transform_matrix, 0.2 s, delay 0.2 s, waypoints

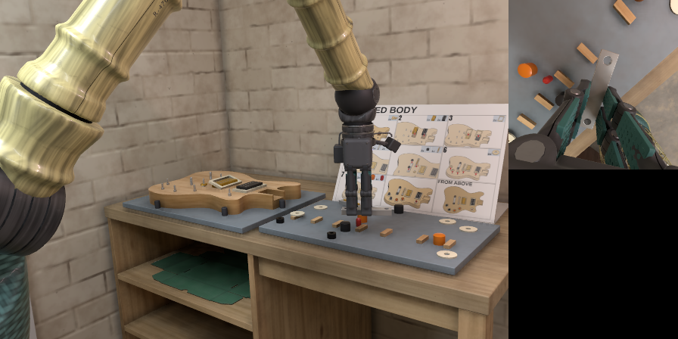R 676 -493 971, 1 0 -100, -96 -27 -2, 19. Camera -277 -815 1257, 84 51 -20, 50 -86 -6
matrix: 0.270 -0.963 0.015 0.676 -0.963 -0.270 0.005 -0.493 -0.001 -0.016 -1.000 0.971; gripper: 0.019

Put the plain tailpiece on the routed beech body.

matrix: 0.434 -0.901 0.007 0.706 -0.901 -0.434 0.002 -0.406 0.001 -0.008 -1.000 0.995; gripper: 0.000
